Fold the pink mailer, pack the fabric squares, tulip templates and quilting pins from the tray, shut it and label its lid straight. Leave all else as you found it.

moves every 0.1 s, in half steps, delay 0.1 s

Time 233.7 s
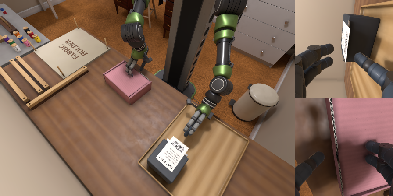C558 R489655393481596480433473431063t500460645i512541647m488541647e501576475 L546650305436510424506599508032t500525645i512476646m488476646e588579418

Ri500488500m500487500 L455516448
L458512451
Ri500488500m500487500 L462506456
L472502467
Rm500487499 L482500480
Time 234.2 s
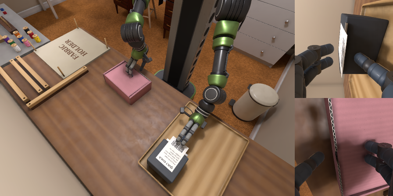C558 R489654393481596480433472431062t500460645i512540647m488540647e501577475 L538652295436510424506599508032t500525645i512476646m488476646e585576404

Ri500488499
Lm500501500
Lt500496500i500504500m500505500
Ri500488499m500487499
Lt500496500i500504500m500505500
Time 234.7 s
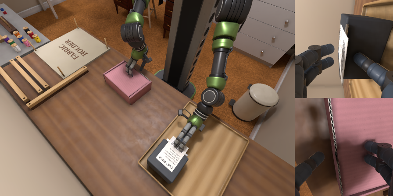C558 R489654392481596480433472431062t500460645i512540647m488540647e501577475 L536653293436510424506599508028t500523645i512478646m488478647e584575401

Rm500486499 Lt500496500i500504500m500505500
Ri500487499 Lt500496500i500504500m500505500
Lt500496500i500504500m500505500
Lt500496500i500504500m500505500
Lt500496500i500504500m500505500
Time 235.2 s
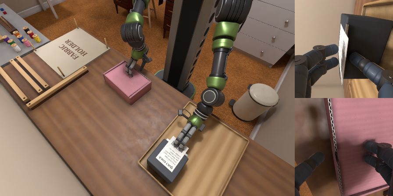C558 R489654392481596480433472431062t500460645i512540647m488540647e501577475 L536653293436510424506599508015t500517645i512484646m488486647e584575401

Ri500487498 Lt500496500i500504500m500505500
Rm500486498 Lt500496500i500504500m500505500
Lt500496500i500504500m500505500
Rm500485498 Lt500496500i500505500m500505500
Lt500496500i500505500m500500499
